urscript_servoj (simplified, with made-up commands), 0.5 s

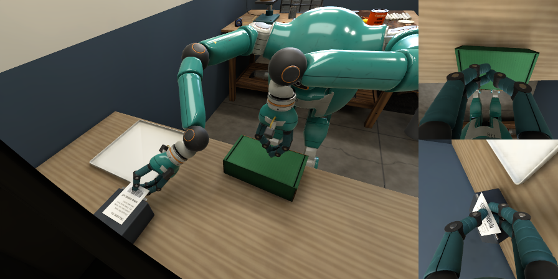R joints 117 53 -107 66 -133 67 106, 776 -368 79, 60 -59 -55, -38 40 -84, 1, tips 0 -9 146, 12 8 148, -12 9 147. L joints 127 31 -74 69 -82 95 -28, 556 -39 166, 0 0 -100, -8 -100 0, 0, tips 0 5 143, 12 -4 146, -12 -3 146. Torso joints 357. Base. Camera 968 17 576, -63 -39 -67, -46 88 -8
right: servoj([2.0348, 0.9225, -1.8627, 1.1536, -2.3240, 1.1642, 1.8586])
right: rq_move(253)
right: set_thumb([0.000, -0.009, 0.146])
right: set_index([0.012, 0.008, 0.148])
right: set_middle([-0.012, 0.009, 0.147])
left: servoj([2.2095, 0.5403, -1.2988, 1.2097, -1.4255, 1.6665, -0.4836])
left: rq_move(255)
left: set_thumb([0.000, 0.005, 0.143])
left: set_index([0.012, -0.004, 0.146])
left: set_middle([-0.012, -0.003, 0.146])
set_torso([0.357])
set_base([0.000, 0.000, 0.0000])

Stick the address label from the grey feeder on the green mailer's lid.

right: servoj([2.1195, 0.9895, -1.8781, 1.2620, -2.2878, 1.2177, 1.8410])
right: rq_move(255)
right: set_thumb([0.000, 0.023, 0.124])
right: set_index([0.012, -0.019, 0.132])
right: set_middle([-0.012, -0.017, 0.133])
left: servoj([2.2076, 0.5394, -1.2998, 1.2086, -1.4260, 1.6653, -0.4845])
left: set_thumb([0.000, 0.005, 0.144])
left: set_index([0.012, -0.004, 0.145])
